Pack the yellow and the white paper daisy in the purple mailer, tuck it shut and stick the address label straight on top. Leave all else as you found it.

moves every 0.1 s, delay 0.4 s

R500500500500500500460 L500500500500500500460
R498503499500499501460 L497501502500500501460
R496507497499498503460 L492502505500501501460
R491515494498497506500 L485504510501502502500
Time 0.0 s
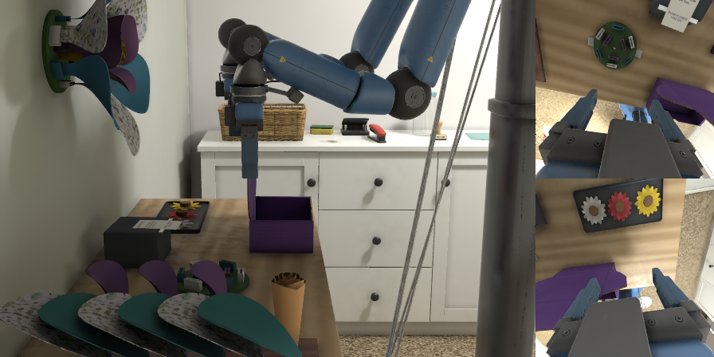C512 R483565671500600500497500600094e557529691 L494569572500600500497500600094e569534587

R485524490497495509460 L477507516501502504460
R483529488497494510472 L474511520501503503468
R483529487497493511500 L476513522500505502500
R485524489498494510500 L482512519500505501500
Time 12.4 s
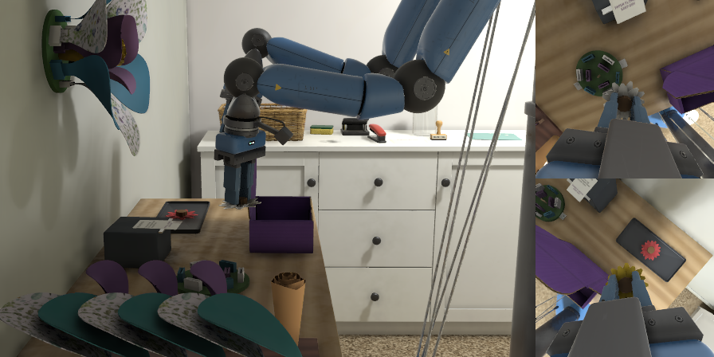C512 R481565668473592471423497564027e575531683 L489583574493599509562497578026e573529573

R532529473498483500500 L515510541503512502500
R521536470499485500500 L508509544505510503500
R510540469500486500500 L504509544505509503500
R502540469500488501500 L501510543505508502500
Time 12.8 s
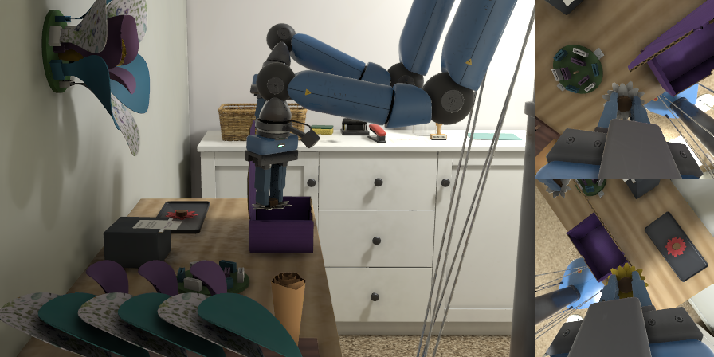C512 R503563665484590460409502541027e588536684 L504586584494600506577501564026e587535576

R496538471500490501500 L500510539505506502500
R492533474500492501500 L500509534504504502500
R492523481500494501500 L501507524503503501500
R495514488501497501500 L501504514502502501500
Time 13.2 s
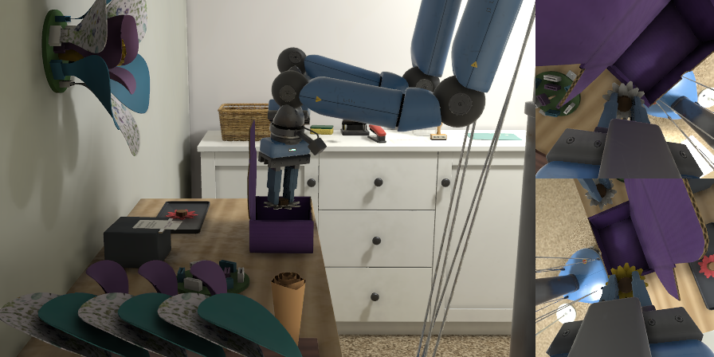C512 R513578652494590456402502518027e596538682 L509591603491599513586501551026e592536579

R498506494 L500502507
L500500502501500500500
R500499500 L500499500
hold
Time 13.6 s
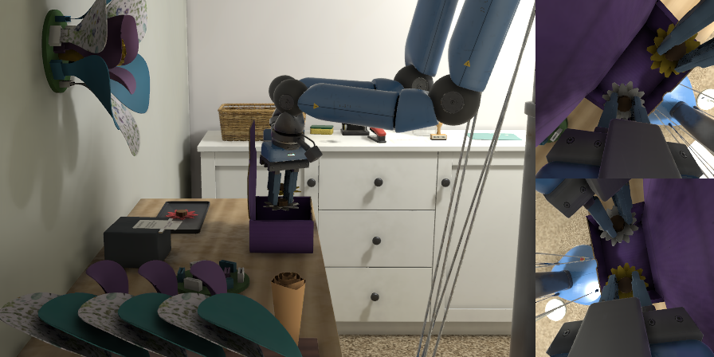C512 R511593641499590456400501505027e591537679 L509595618490598519590500544026e591536582

L500500500
hold
hold
hold
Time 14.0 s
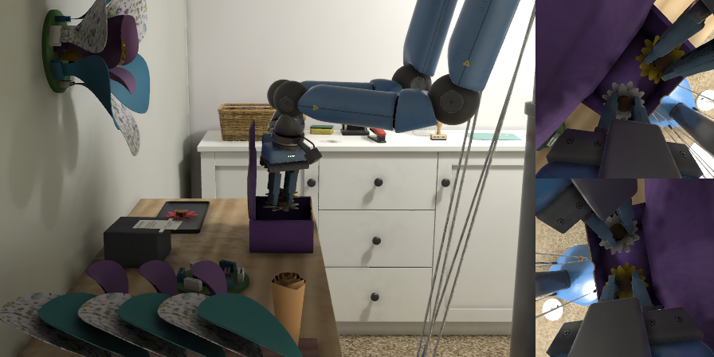C512 R510594640498590457400500504027e590536679 L509595620490597520590500544026e590536582

hold
R501500499 L501499499
hold
R500499499500499500500 L501500499
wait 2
R501507501 L500506500
R501515501 L500514501
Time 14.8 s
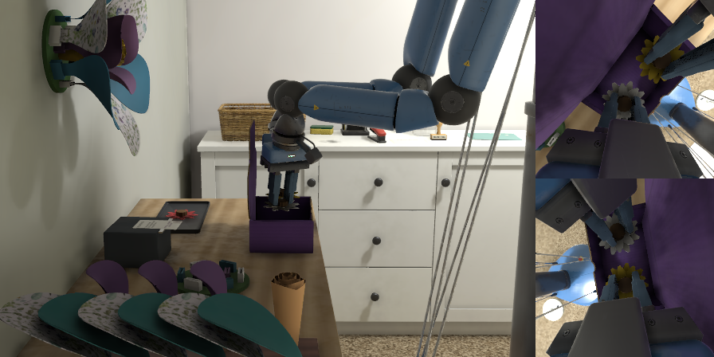C512 R510595640498590457400500504027e590536679 L509595619490597520590500544026e591536582

R500525501 L500525501
R500532502 L500533502500501500500
R501533502499501500500 L500533502
R501528501 L500527501
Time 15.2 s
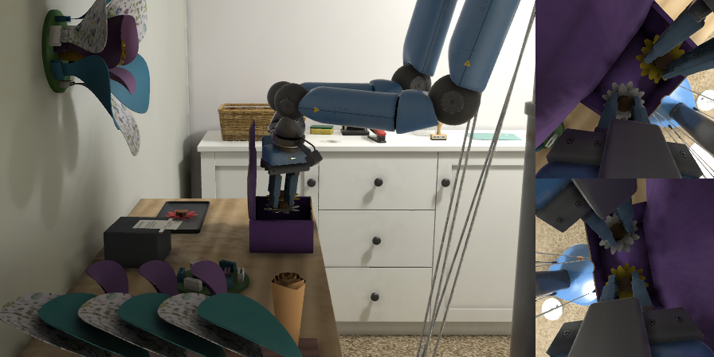C512 R511597640499590457400500503027e590536679 L509597619490597520590500544026e591536582

R501520501 L501519500
R500512501500500501511 L501512500500500500512
R500505500 L500506500
hold
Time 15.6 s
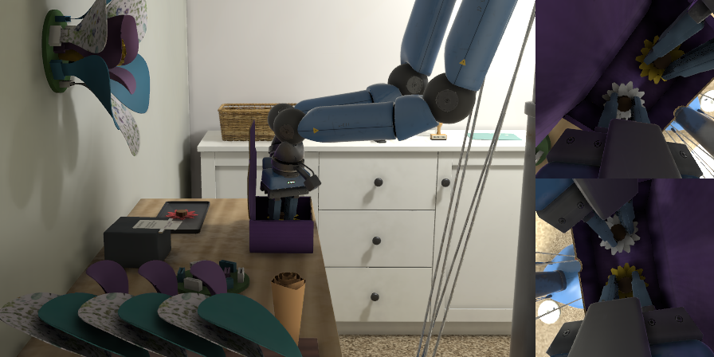C512 R511610640499590456400501504027e588536679 L509611620491597520590500543026e589535583

R500500500
hold
hold
hold
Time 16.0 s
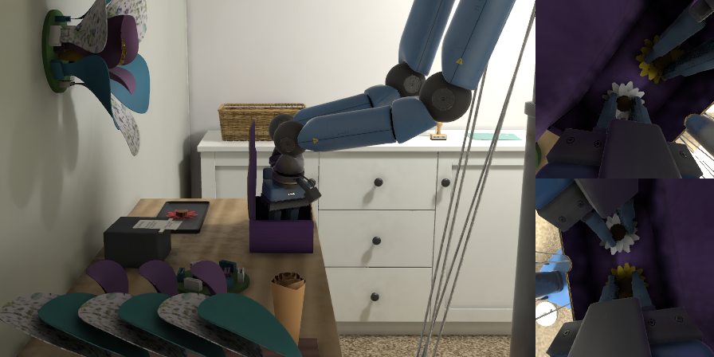C512 R511615640498590455400500504027e586535679 L509616620491597520590500543036e587534584

hold
R500493500 L501493500
R500486500500500500497 L500485499500500500497
R501477503499500500500 L500477496501502501500
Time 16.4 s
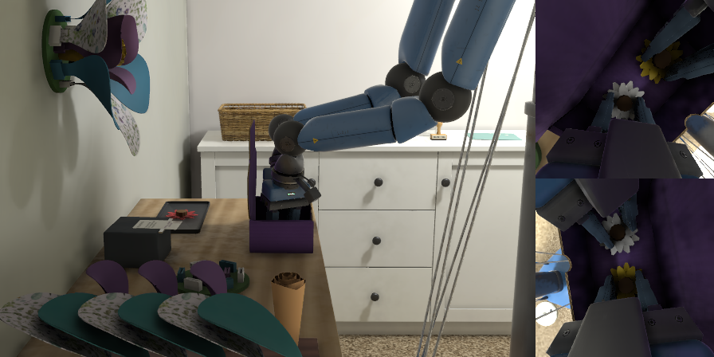C512 R511615640498590456400500504038e586535679 L509616620491597520590500543038e587534584

R501468507498500500500 L499470491502504501500
R501461513496500500500 L498463485504507501497
R500457518495500500497 L496458480506509501500
R500458523496499500500 L495458476506510501497
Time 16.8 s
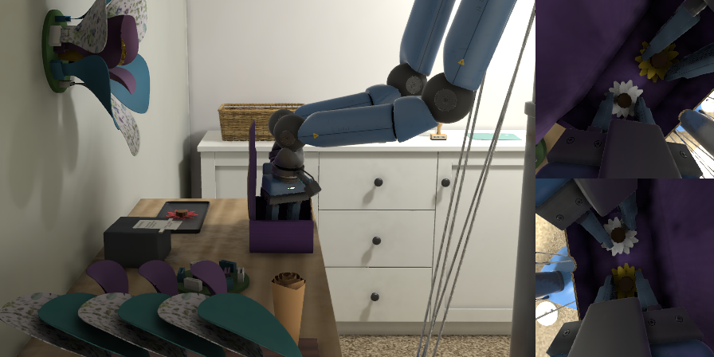C512 R511611640498589455400500504038e587536679 L509611620490597521590500543038e588535583

R499460527497499499497 L493459474506510501500
R496463531 L490462471506510502497
R492466533500499499497 L487465468506511502500
R486471534 L484470469507512501497
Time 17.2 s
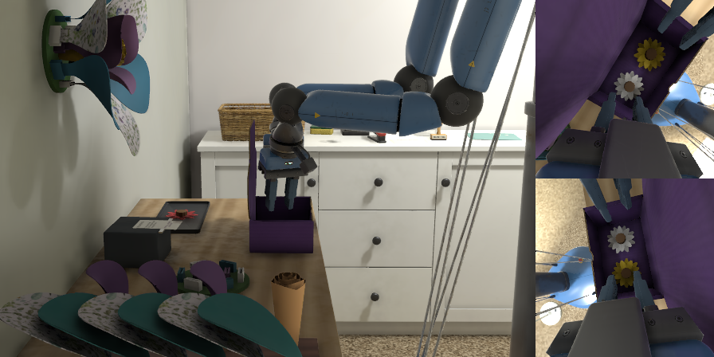C512 R511593647497587450400499504032e592537681 L508594612491595528595499532029e591536580

R480477534499500500497 L480476471508513500500
R475488530 L477486476508513500497
R472497524500500499497 L477495482507512500500
R477502516 L481501489505509500497
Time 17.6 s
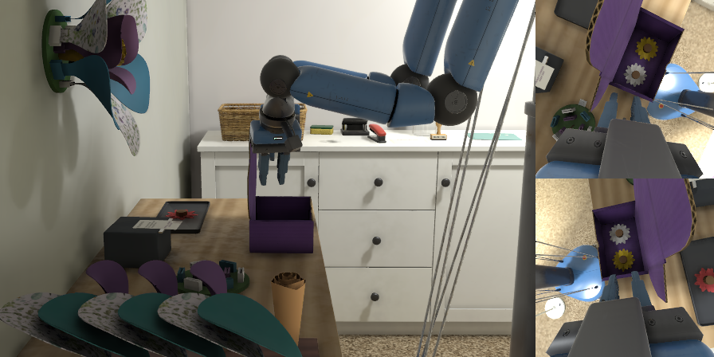C512 R509577661499586449400500503026e589536684 L503578599494592539599500516023e587535576

R485503508500501500496 L487503495503505501500
R494502503 L494502498502502501500
R500500501 L500500499500501500500
hold
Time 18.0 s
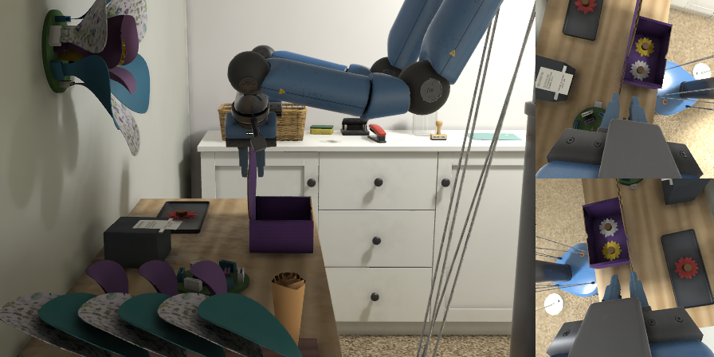C512 R497573673499585448400501503020e577532689 L493573589502587550600499497017e573529570

hold
hold
R499500500
hold
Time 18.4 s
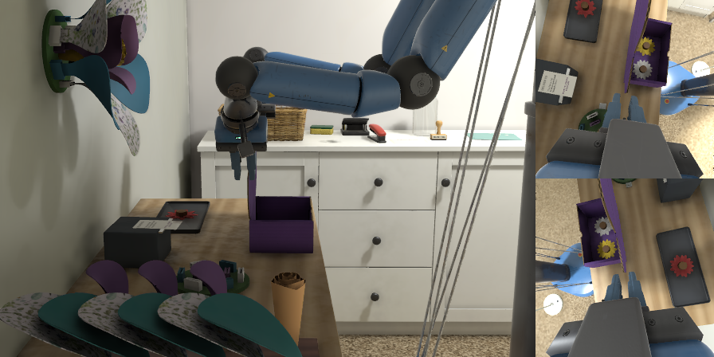C512 R495574674499585448400501504016e574531690 L491574588504586551600499494017e568526569

L500500500
R501500499500499500496 L501501501500500500496
R500505496 L501505504501499501500
R500511493501499501500 L502511508
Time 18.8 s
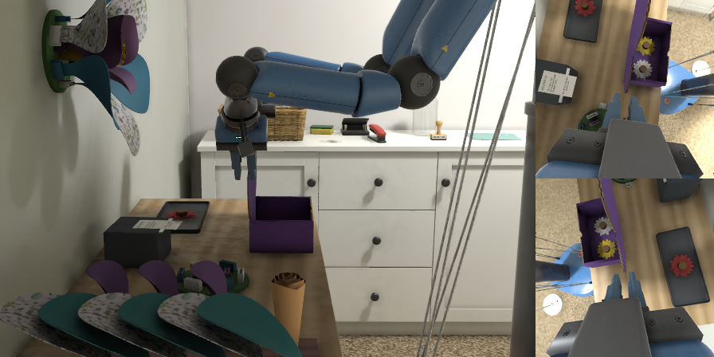C512 R495574674499585448400501504016e574531690 L491574589504586551600499494017e568526569

R500517490 L502517511500499500500
R500518489500500500497 L502519511500499500500
R501513492500501500500 L502513508500498500496
R502506496500503501497 L502506504500496500500
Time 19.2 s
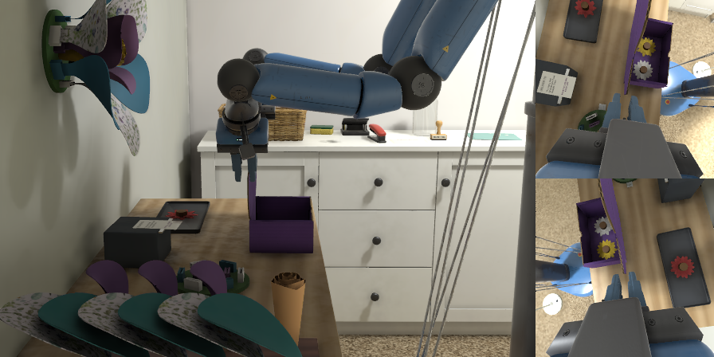C512 R495575673499585448400501503015e573531690 L491575590503586552600500495017e569527569

R502502499500504500500 L502501501500495500497
R503501499500505500500 L503500500500495500500
R503501499500506500500 L503500500500494500497
R504501499500508500497 L503500500500493500500
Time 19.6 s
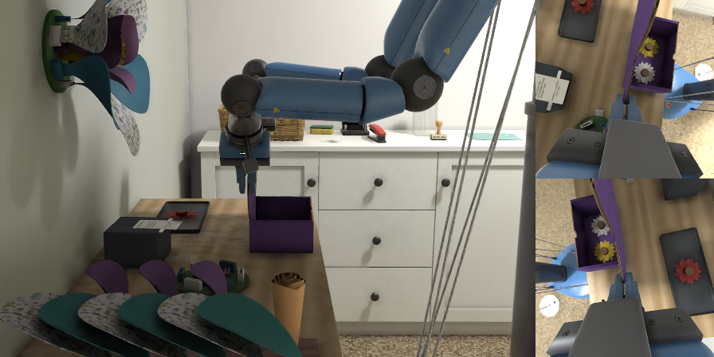C512 R495582669498586449400500504002e575531688 L492582594502586552600500497009e570528571

R506501499500511500500 L505500501500489500500
R507501498500514500500 L507500502500485500505
R508501497500517500505 L508500503500483500500
R509501497500519499500 L508500503500482500500
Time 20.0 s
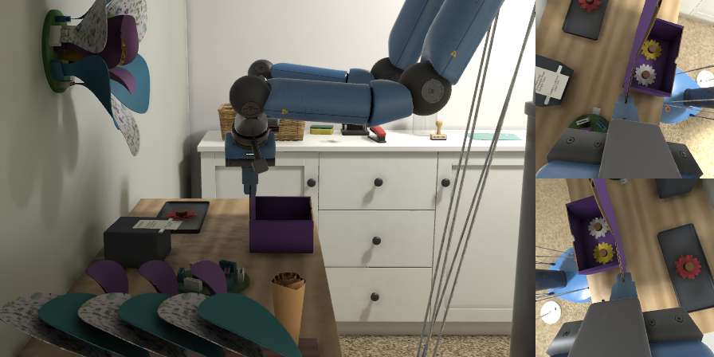C512 R496582669494586449401500512002e578533687 L493582594497586552600500506002e574530571

R509501496500519499500 L509500504500482500500
R508501495500518500500 L508500504500482500500
R508501494500518500500 L507500505500482500500
R507501494500519499500 L507500505500481499500
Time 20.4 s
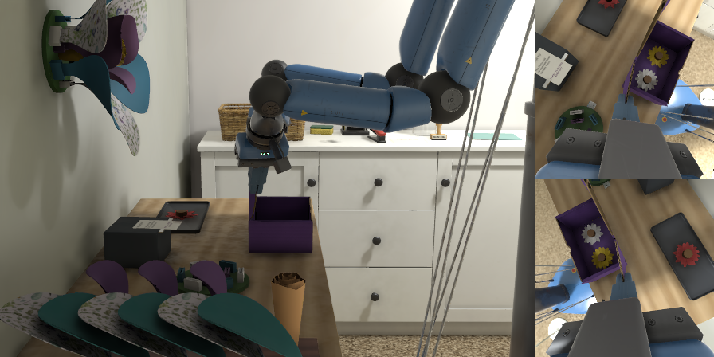C512 R499582668482586452406500534002e587536686 L496582594485585550596500528002e583534572

R507501494500518499500 L507500506500481499500
R507501493500518499500 L507500506500482500500
R506501493500518500500 L507501507500482500500
R506501493500518500500 L506500507500482499500
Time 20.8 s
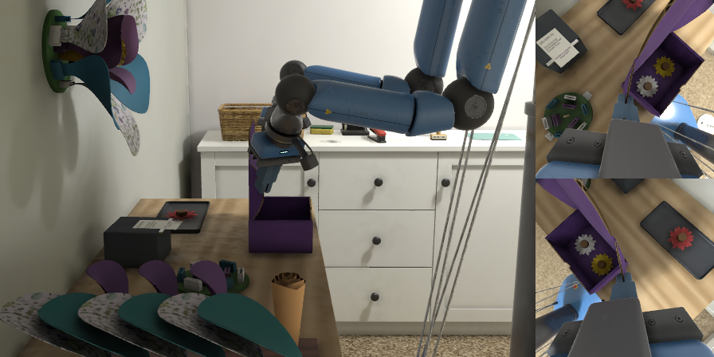C512 R502582666469586458420500560002e598538684 L499582596472585544584501554002e594537574

R505501492500518499500 L505500508500482499500
R504501492500518499500 L505501508500482499500
R504501492500518500500 L504501508500482499500
R503501491500519500500 L504501508500482499500
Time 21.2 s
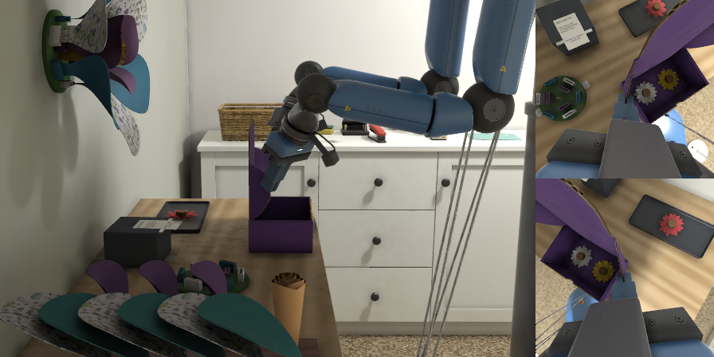C512 R505582664459585469439500580002e608539683 L502582598460585534565501576002e604538575

R502501491500519500500 L504501509500482499500
R502501491500518500500 L503501509500483500500
R503502491499517502500 L503501509500483501500
R504503491499517504500 L504502508501483503500
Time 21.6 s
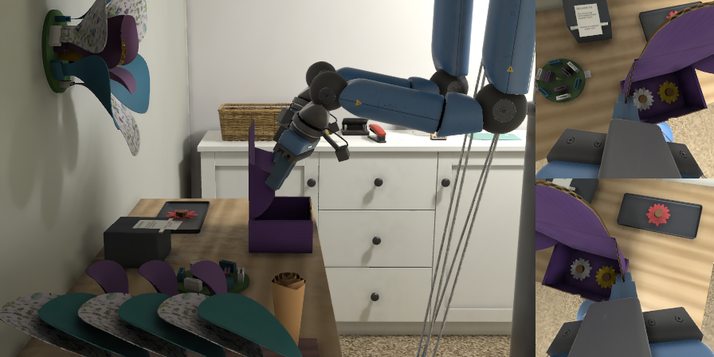C512 R507582660452586482464500593002e613539683 L504582602452585521541500591002e610539575

R506506493499515507500 L507505507501485507500
R508508494500511511500 L509507505501489511500
R510510496500507515500 L511509503501494515500
R510512499500503517500 L511511501501498517500
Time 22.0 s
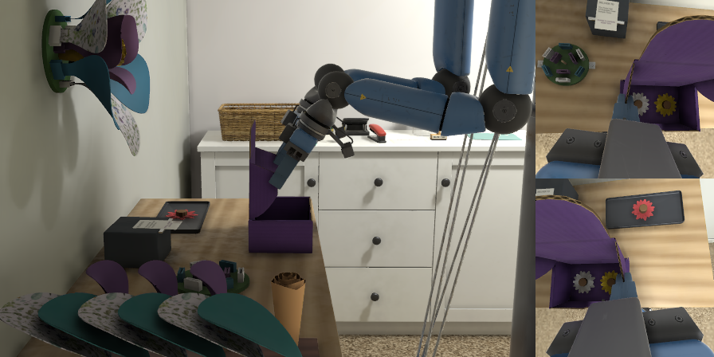C512 R508582657446584496492500600002e615539684 L506582605446584507514501599002e612539575

R510513500501500518500 L510512500501499518500
R509513500501500518500 L508512499501500518500
R508513500501500517500 L507513499500500517500
R507513500501500516500 L507513499500499517500
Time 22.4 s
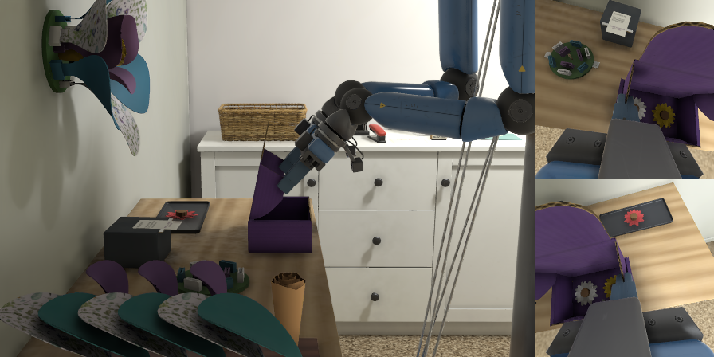C512 R511585655431572504507500600002e622538688 L510586607430572500500500600002e620539572

R506513500501500516500 L506513499501499516500
R505513500501501515505 L505512499501500515500
R503510500500501512500 L503510500500500512500
R501506500500500508500 L501506501500500508500
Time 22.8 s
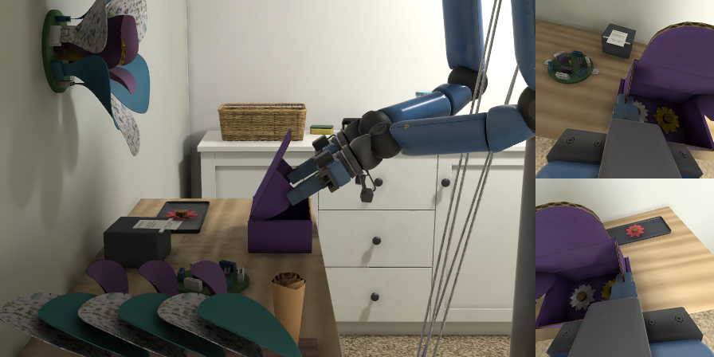C512 R515591655414550505506501600002e628537694 L514591607413550501500499600002e628537566

R500503500500500504500 L500503500500500504500
hold
hold
hold
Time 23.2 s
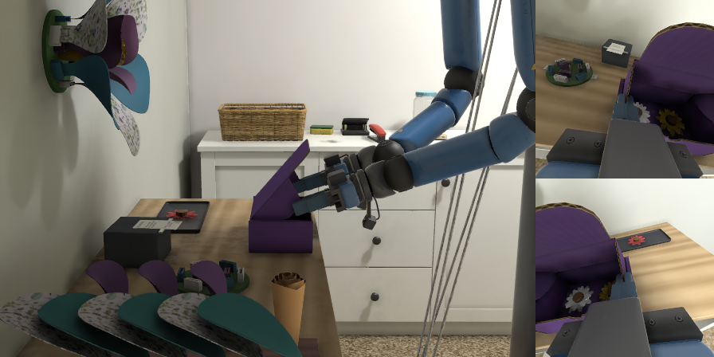C512 R518596654405532505506502600002e627537695 L516596607405531501501498600002e627537565

hold
L500500500500500500518
hold
hold
hold
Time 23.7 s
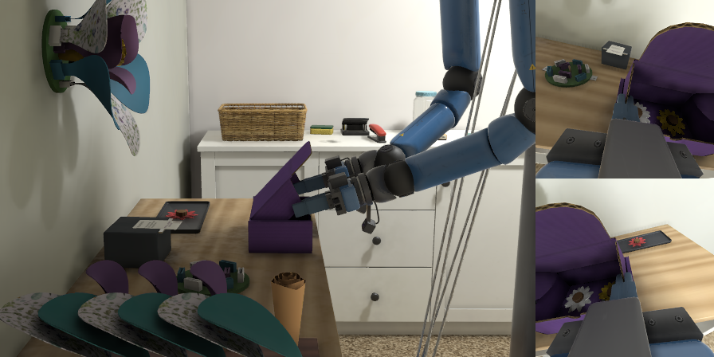C512 R518596654405530505506502600002e626537695 L516596607404529502501498600002e627538565

hold
L500499500
L503498500
L509497498
L515495497
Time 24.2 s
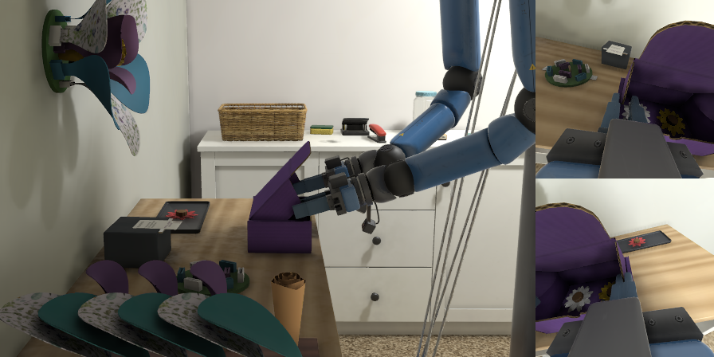C512 R517596654405530505506502600002e626537695 L516596607404529502501498600020e627538565

L521493498
L521490501498502499500
L515488505494504498500
L509486508490506497500
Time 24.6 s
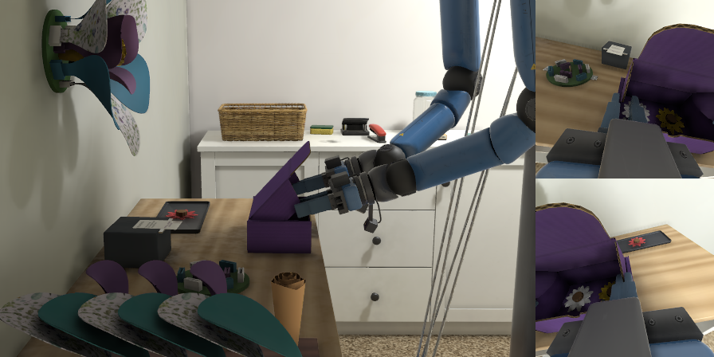C512 R517596654405530505506502600002e626537695 L518596607404529502501498600020e628537564

L507483510487508496500
L507481511486510495500
L507481511486510495500
L506481511486510495532
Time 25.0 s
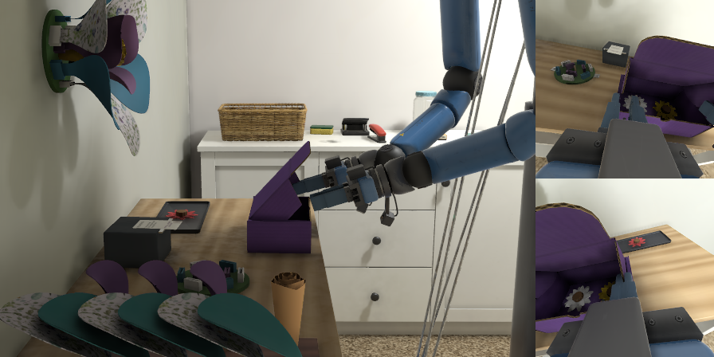C512 R518596654405530505506502600002e626537695 L526592607405531503504502600020e632535557

L505481512485511495500
L505481512485511495500
L505481512485510496500
L504481512485511496500
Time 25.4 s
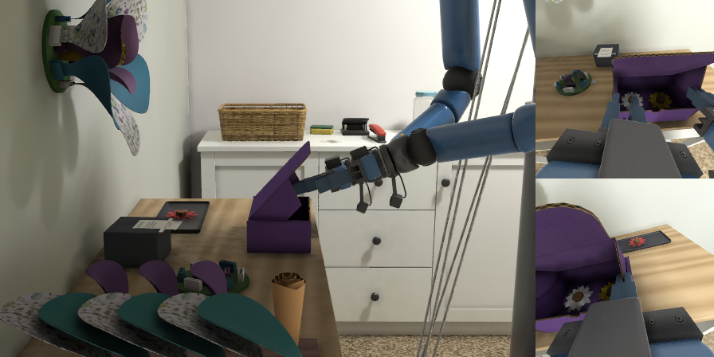C512 R517596654405530505506502600002e626537695 L529584612408539509518521596020e635534553

L503481513486511495500
L500482513487511495500
L495482514487512495500
L491483513488513494500
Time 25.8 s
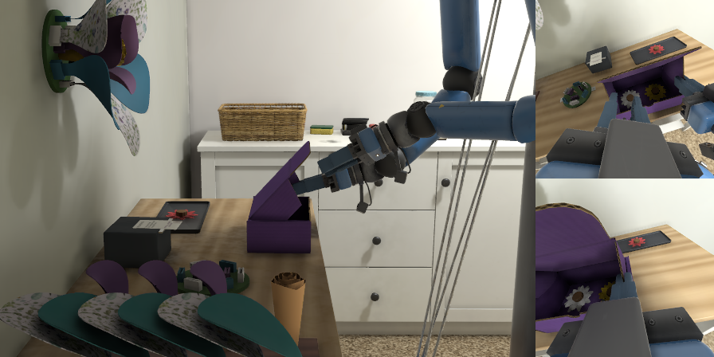C512 R517596654405530505506502600002e626537695 L531575617413548513535540585034e635533551

L488484512489514494500
L486485510489514494500
L486487509489514493500
L486489508489514493500
